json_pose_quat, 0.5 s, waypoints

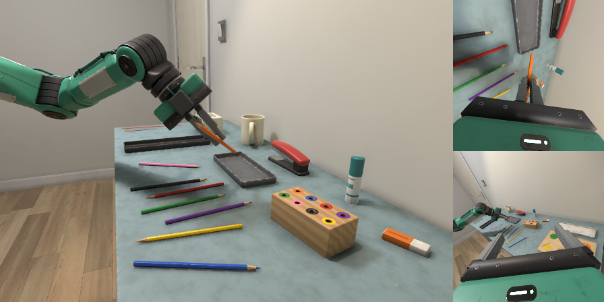R 507 -474 1104, 73 65 -22, 65 -76 -7, 110. L 731 30 906, 61 -30 -73, 71 -19 68, 7. Camera 552 -484 1050, 34 89 -30, 93 -36 0
{"right": {"position": [0.507, -0.474, 1.104], "rotation": [0.244, -0.739, -0.251, -0.576], "gripper": 0.110}, "left": {"position": [0.731, 0.030, 0.906], "rotation": [0.325, 0.753, 0.545, 0.171], "gripper": 0.007}}

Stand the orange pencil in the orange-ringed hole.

{"left": {"position": [0.774, -0.029, 0.926], "rotation": [0.405, 0.504, 0.762, -0.026], "gripper": 0.000}}
